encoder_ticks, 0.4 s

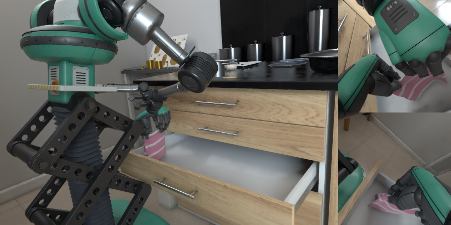R joints 44 36 -84 106 52 -41 -25, 292 32 591, 0 1 -100, -1 100 1, 0, tips 15 35 125, 22 50 126, 3 49 126, -13 48 122, -28 49 109. L joints 29 30 -50 92 65 -59 -57, 393 30 592, -2 -1 -100, -1 100 -1, 0, tips 15 -38 125, 22 -52 126, 4 -50 125, -12 -47 122, -28 -49 109. Torso joints 186. Base. Camera -387 -826 955, 68 69 -24, 69 -72 -11
2543,2459,1093,3251,2641,1581,1764,0,15,35,125,22,50,126,3,49,126,-13,48,122,-28,49,109,2379,2385,1483,3097,2782,1375,1401,0,15,-38,125,22,-52,126,4,-50,125,-12,-47,122,-28,-49,109,186,0,0,2048

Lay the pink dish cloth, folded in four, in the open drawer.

2528,2516,1065,3174,2780,1704,1583,0,17,55,118,20,40,122,4,44,123,-13,47,122,-28,50,109,2407,2263,1431,2947,2713,1420,1399,0,17,-56,118,20,-42,123,5,-46,123,-12,-47,122,-28,-49,109,186,0,0,2048
